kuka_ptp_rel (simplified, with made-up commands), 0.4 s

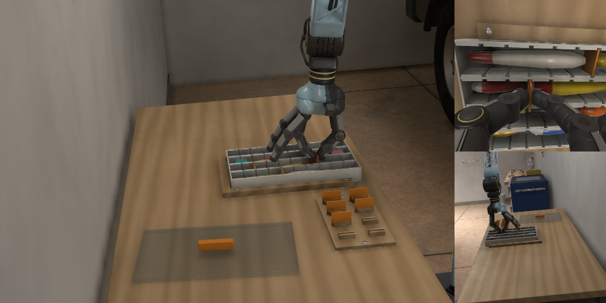R joints -21 73 -34 130 -52 -38 82, 469 -115 59, 8 -5 -100, 92 -39 9, 0, tips 0 -12 176, 30 106 171, 0 10 179, -30 106 170. Torso joints 813. Camera 1319 1208 723, -39 -84 -38, -89 45 -7

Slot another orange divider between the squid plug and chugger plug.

PTP_REL {A1 0.05, A2 0.23, A3 0.11, A4 -0.16, A5 0.19, A6 -0.04, A7 -0.08}
GRIP(1.7)
SET_thumb({thumb_x 0.0, thumb_y -3.2, thumb_z 0.4})
SET_middle({middle_x 0.0, middle_y 3.1, middle_z 0.1})
